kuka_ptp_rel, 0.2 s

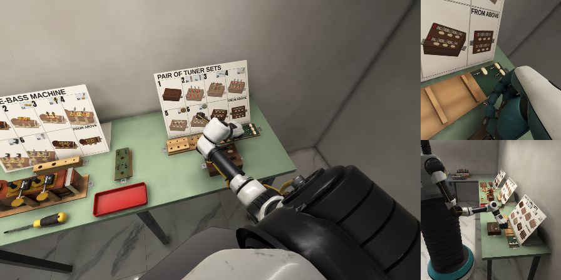R joints 9 16 79 -27 -77 86, 439 -463 56, 10 -9 -99, 15 -98 11, 0, tips 18 37 106, 19 52 108, 6 44 65, -10 41 58, -22 41 52. Torso joints 451. Base. Head -38 52. Camera 50 -51 747, 49 -38 -78, -62 -79 0

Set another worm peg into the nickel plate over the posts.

PTP_REL {A1 3.32, A2 -3.91, A3 -2.87, A4 -3.75, A5 -8.82, A6 9.74}
